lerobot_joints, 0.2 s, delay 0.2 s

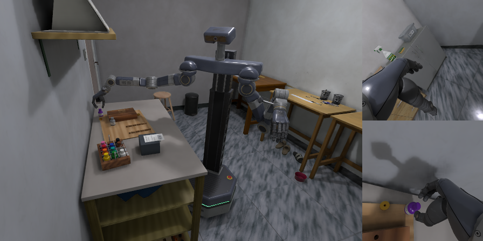R joints 81 78 -62 33 51 -58 14, 365 -825 88, 0 0 -100, 43 -90 0, 32, tips 15 23 124, 24 70 125, 6 71 125, -10 40 66, -22 39 60. L joints 99 37 -42 129 56 -99 -5, 341 418 172, 20 4 -98, -96 -17 -20, 96, tips 15 12 123, 21 -106 124, 4 -106 125, -13 -107 122, -28 -104 102. Torso joints 519. Base. Camera 1359 373 680, -81 -39 -44, -45 89 3
{"right_j1.pos": 81.2, "right_j2.pos": 77.6, "right_j3.pos": -61.8, "right_j4.pos": 32.6, "right_j5.pos": 51.3, "right_j6.pos": -57.7, "right_j7.pos": 14.0, "right_grip.pos": 34, "right_thumb_x.pos": 15.4, "right_thumb_y.pos": 23.1, "right_thumb_z.pos": 124.3, "right_index_x.pos": 24.1, "right_index_y.pos": 70.5, "right_index_z.pos": 125.4, "right_middle_x.pos": 5.9, "right_middle_y.pos": 70.6, "right_middle_z.pos": 125.4, "right_ring_x.pos": -9.6, "right_ring_y.pos": 40.5, "right_ring_z.pos": 65.6, "right_little_x.pos": -21.7, "right_little_y.pos": 39.4, "right_little_z.pos": 59.5, "left_j1.pos": 99.0, "left_j2.pos": 37.0, "left_j3.pos": -42.2, "left_j4.pos": 128.5, "left_j5.pos": 55.9, "left_j6.pos": -99.3, "left_j7.pos": -4.7, "left_grip.pos": 100, "left_thumb_x.pos": 15.0, "left_thumb_y.pos": 12.0, "left_thumb_z.pos": 123.1, "left_index_x.pos": 21.1, "left_index_y.pos": -105.7, "left_index_z.pos": 124.2, "left_middle_x.pos": 4.0, "left_middle_y.pos": -106.2, "left_middle_z.pos": 125.3, "left_ring_x.pos": -12.5, "left_ring_y.pos": -106.9, "left_ring_z.pos": 121.5, "left_little_x.pos": -28.1, "left_little_y.pos": -104.4, "left_little_z.pos": 102.2, "t1.pos": 519.1, "forward.pos": 0.0, "left.pos": 0.0, "turn_left.pos": 0.0}

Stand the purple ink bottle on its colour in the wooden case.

{"right_j1.pos": 81.1, "right_j2.pos": 76.4, "right_j3.pos": -64.5, "right_j4.pos": 31.5, "right_j5.pos": 52.8, "right_j6.pos": -54.8, "right_j7.pos": 14.3, "right_grip.pos": 22, "right_thumb_x.pos": 15.4, "right_thumb_y.pos": 27.9, "right_thumb_z.pos": 124.1, "right_index_x.pos": 23.9, "right_index_y.pos": 63.3, "right_index_z.pos": 125.2, "right_middle_x.pos": 5.9, "right_middle_y.pos": 63.1, "right_middle_z.pos": 125.1, "right_ring_x.pos": -9.6, "right_ring_y.pos": 40.5, "right_ring_z.pos": 65.7, "right_little_x.pos": -21.6, "right_little_y.pos": 39.4, "right_little_z.pos": 59.6, "left_j1.pos": 99.1, "left_j2.pos": 37.0, "left_j3.pos": -42.2, "left_j4.pos": 128.5, "left_j5.pos": 56.0, "left_j6.pos": -99.3, "left_j7.pos": -4.7, "left_grip.pos": 100, "left_thumb_x.pos": 15.0, "left_thumb_y.pos": 12.0, "left_thumb_z.pos": 123.1, "left_index_x.pos": 21.1, "left_index_y.pos": -105.7, "left_index_z.pos": 124.2, "left_middle_x.pos": 4.0, "left_middle_y.pos": -106.2, "left_middle_z.pos": 125.3, "left_ring_x.pos": -12.5, "left_ring_y.pos": -106.9, "left_ring_z.pos": 121.5, "left_little_x.pos": -28.1, "left_little_y.pos": -104.4, "left_little_z.pos": 102.2, "t1.pos": 519.1, "forward.pos": 0.0, "left.pos": 0.0, "turn_left.pos": 0.0}
